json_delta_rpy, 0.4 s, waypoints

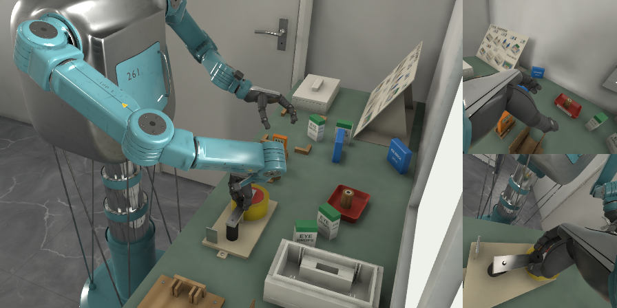R 437 -54 90, 0 0 -100, -76 65 0, 34, tips 15 22 124, 24 71 126, 6 71 125. L 443 222 193, 65 -50 -58, -61 -79 0, 79, tips 15 0 125, 21 -94 126, 4 -94 126. Base. Camera 774 -898 846, -33 76 -56, 91 41 2

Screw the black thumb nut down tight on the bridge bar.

{"right": {"position": {"x": 0.1, "y": 0.0, "z": -1.3}, "rotation": {"roll": -0.2, "pitch": -0.1, "yaw": -0.1}, "grip": 0.24, "thumb": {"thumb_x": 0.0, "thumb_y": 5.1, "thumb_z": 0.0}, "index": {"index_x": -1.0, "index_y": -7.0, "index_z": 0.0}, "middle": {"middle_x": 0.0, "middle_y": -5.1, "middle_z": 0.0}}, "left": {"position": {"x": -0.3, "y": 0.0, "z": -0.2}, "thumb": {"thumb_x": 0.1, "thumb_y": -0.1, "thumb_z": 0.0}, "index": {"index_x": 0.0, "index_y": -0.2, "index_z": 0.0}, "middle": {"middle_x": 0.0, "middle_y": -0.2, "middle_z": 0.0}}, "base": {"forward": 0.0, "left": 0.4, "turn_left": 0.0}}
